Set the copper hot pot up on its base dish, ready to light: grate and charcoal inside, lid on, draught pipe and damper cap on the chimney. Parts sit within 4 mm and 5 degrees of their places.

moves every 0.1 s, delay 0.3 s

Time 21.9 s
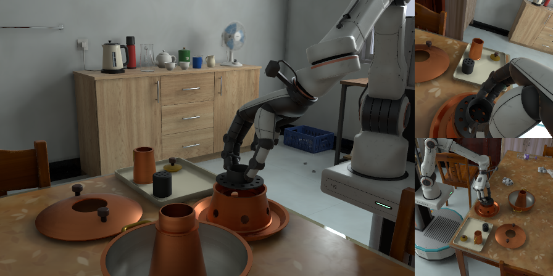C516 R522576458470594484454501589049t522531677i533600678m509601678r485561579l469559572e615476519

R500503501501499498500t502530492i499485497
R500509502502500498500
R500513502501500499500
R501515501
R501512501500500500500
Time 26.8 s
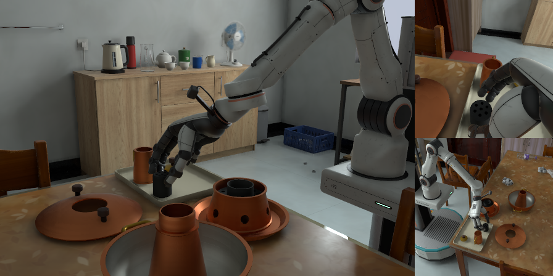C516 R476592491456586476453501588058t522527676i533606678m509607678r486557593l470556584e598480522

Rt500502500i500496500m500497500r499500500
Rt500505500i500494500m500495500
Rt500505500i500494500m500495500
Rt500505500i500494500m500495500
Rt500504500i500494500m500495500
Rt500504500i500494500m500495500
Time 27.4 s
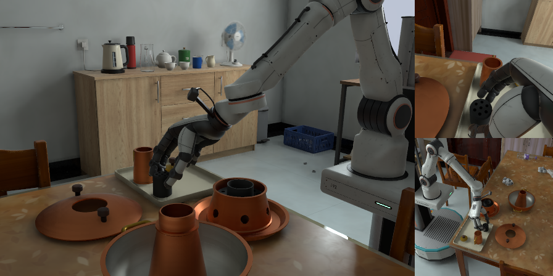C516 R476593491456586476453501588053t521529677i533602678m509603678r486557594l470556584e597480522

Rt500505500i500493500m500495500
Rt500500499i500499500m500495500
Rt500507499i500496499m500497499
Rt501519496i499491497m500493497r500501497l500500497
Rt502530492i498486495m499489495r500500496l501500496
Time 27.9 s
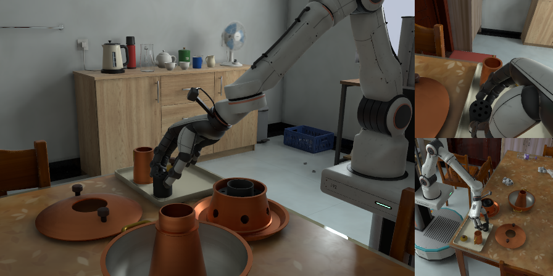C516 R476593491456586476453501588043t522533677i534596679m509597678r486557594l470556584e597480522

Rt503531491i498485495m499487495r500500496l501501496
Rt503531491i498484496m499486495r500500496l501501496
Ri498483496r500500496
Rr500501496l500501497
Rr500501496l500501497
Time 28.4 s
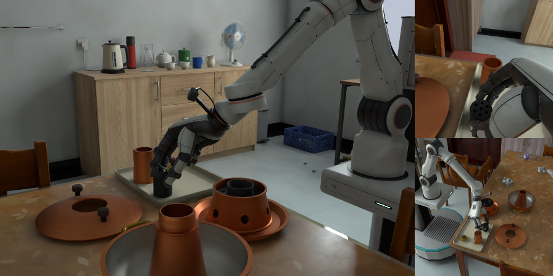C516 R476593491456586476453501588039t521535676i534595678m508596678r486557589l470556580e597480522

hold
R501497501r500501496l500501497
R501490501
R502481500
R508472495r499502498l500501498
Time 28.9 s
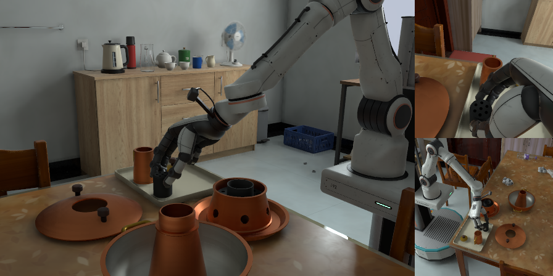C516 R476593491456586476453501588039t521535676i534594678m508596678r486558584l470558576e597480522

R516467489
R527468481
R536473475i497483495r500502499
R540478472
R541481470500500499500
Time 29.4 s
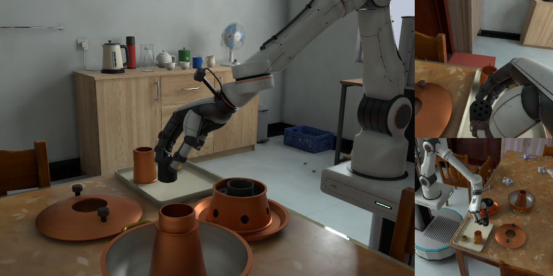C516 R481580488455586476453501588039t521535676i534594678m508596678r485560580l469559572e604477524

R543485470
R543487469
R542490470
R539493472
R533498477
